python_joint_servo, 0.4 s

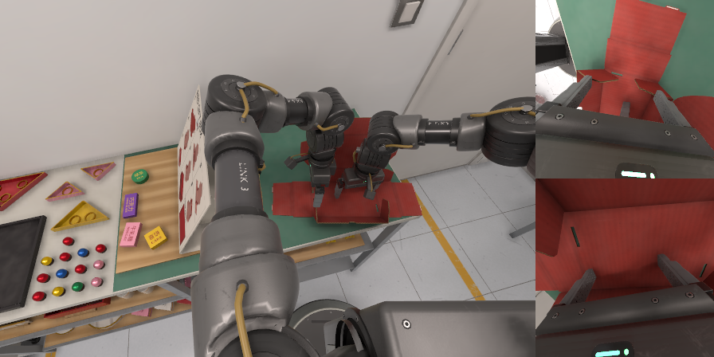R joints 79 -4 -113 66 -66 -1 153, 525 -18 15, 0 0 -100, -14 99 0, 109. L joints 88 13 -111 86 -70 6 72, 503 124 85, -12 0 -99, 99 -2 -12, 109. Torso joints 817. Base. Camera 101 247 766, 54 3 -84, 0 -100 -3
right.servo_j([1.374, -0.063, -1.970, 1.146, -1.144, -0.024, 2.671])
right.gripper.move(0.109)
left.servo_j([1.530, 0.233, -1.945, 1.504, -1.222, 0.106, 1.253])
left.gripper.move(0.109)
torso.move(0.817)
base.move(0.000, 0.000, 0.000)

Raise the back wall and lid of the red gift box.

right.servo_j([1.345, -0.104, -2.006, 1.062, -1.143, -0.008, 2.641])
right.gripper.move(0.110)
left.servo_j([1.500, 0.222, -1.956, 1.465, -1.225, 0.141, 1.222])
torso.move(0.815)
